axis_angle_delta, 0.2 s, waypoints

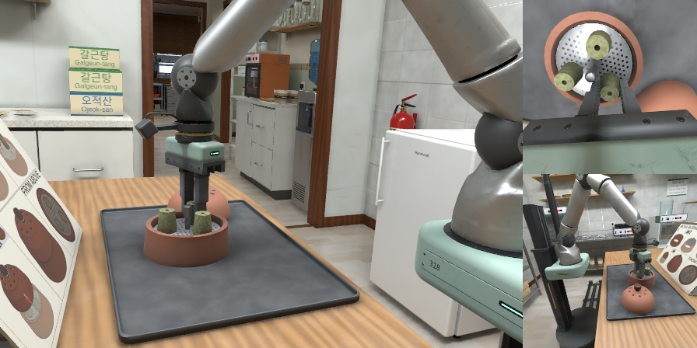R 470 -255 67, 0 0 -100, 39 -92 0, 28. Camera 631 460 298, -36 -91 -22, -93 36 5

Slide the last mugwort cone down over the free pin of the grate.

position: 0.0 0.0 -0.1; rotation: -0.97 0.07 -0.25 0.1; gripper: 3.9
